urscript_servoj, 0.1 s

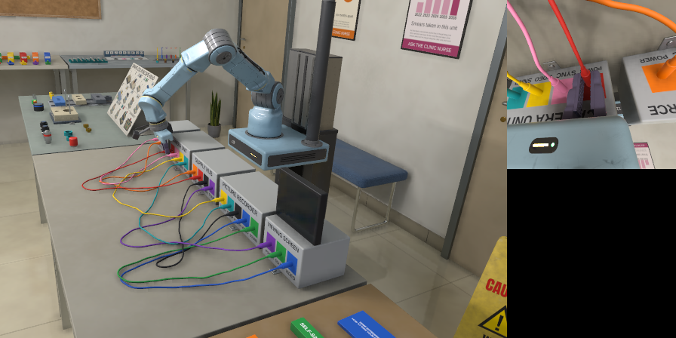R joints -33 55 -47 108 28 65 123, 507 8 58, -25 0 -97, 0 -100 0, 11. Torso joints 559. Base. Camera 1017 1550 630, -47 -80 -37, -87 48 7
servoj([-0.5722, 0.9664, -0.8205, 1.8850, 0.4855, 1.1384, 2.1420])
rq_move(215)
set_torso([0.559])
set_base([0.000, 0.000, 0.0000])

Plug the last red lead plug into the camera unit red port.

servoj([-0.5814, 0.9542, -0.8221, 1.9216, 0.4957, 1.1185, 2.1337])
rq_move(255)
